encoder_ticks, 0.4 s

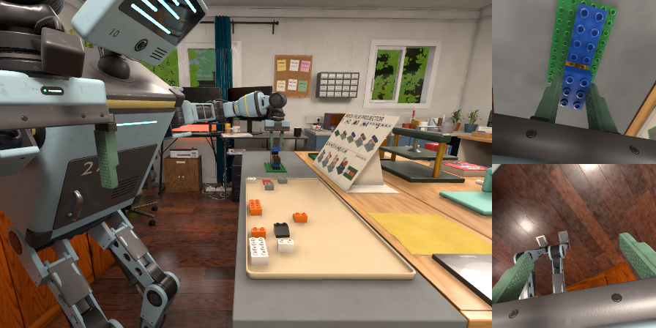R joints 150 65 -95 122 -68 101 -121, 404 -299 1002, -1 0 -100, 0 -100 0, 110. L joints 132 96 -89 95 90 -101 -67, 370 625 912, -1 0 -100, 91 41 0, 30. Torso joints 332. Base. Camera 689 -438 1097, -39 89 -24, 91 41 1
3755,2787,972,3437,1270,3199,669,110,3550,3143,1033,3126,3068,899,1284,30,332,0,0,2048

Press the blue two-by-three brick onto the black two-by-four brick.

3755,2788,972,3437,1270,3199,669,110,3535,3148,1022,3127,3067,926,1282,0,332,0,0,2048
